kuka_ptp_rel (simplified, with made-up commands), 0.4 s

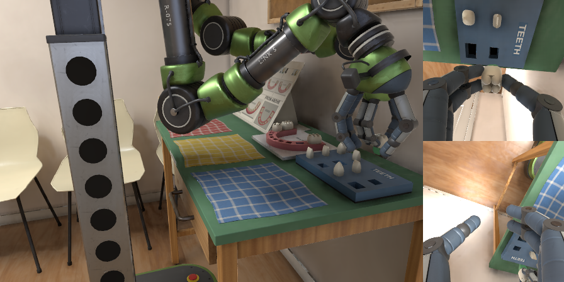R joints 43 -3 133 -14 -91 -163, 334 -495 971, 0 0 -100, -42 91 0, 35, tips 0 -26 145, 12 25 146, -12 26 146. L joints -56 46 49 -31 -68 -118, 511 -333 914, 0 -10 -99, 100 -2 0, 19, tips 0 17 144, 12 -20 145, -12 -19 146. Torso joints 643. Base. Camera -52 -913 1147, 26 92 -30, 96 -28 -4

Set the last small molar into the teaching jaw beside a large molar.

R: PTP_REL {A1 0.11, A2 0.13, A3 0.01, A4 0.07, A5 -0.10, A6 -0.12}
R: GRIP(34.7)
L: PTP_REL {A1 0.05, A2 -1.10, A3 1.89, A4 -0.62, A5 -0.94, A6 0.54}
L: GRIP(4.6)
